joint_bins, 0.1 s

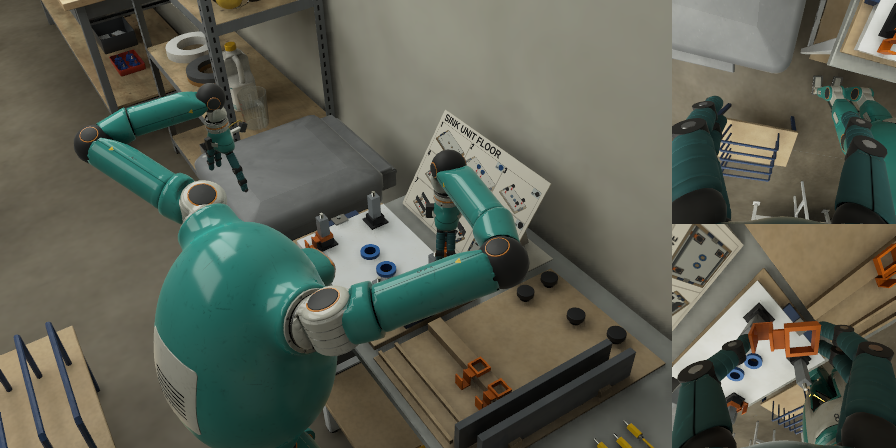R joints 107 61 -77 106 -72 91 25, 431 -141 1048, -3 0 -100, -73 -68 3, 69, tips 0 -43 145, 12 43 146, -12 43 146. L joints 101 135 -78 131 -66 93 -71, 221 454 1076, 0 0 -100, 0 -100 0, 126, tips 0 75 145, 12 -74 147, -12 -74 147. Torso joints 472. Base. Camera -445 -988 2158, 44 63 -64, 77 -63 -9

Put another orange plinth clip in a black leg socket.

131 123 124 121 130 127 149 110 128 128 128 128 128 128 128 128 128 128 128 128 128 128 128 128 255 128 128 128 128 128 128 128 128 128 128 128 128 128
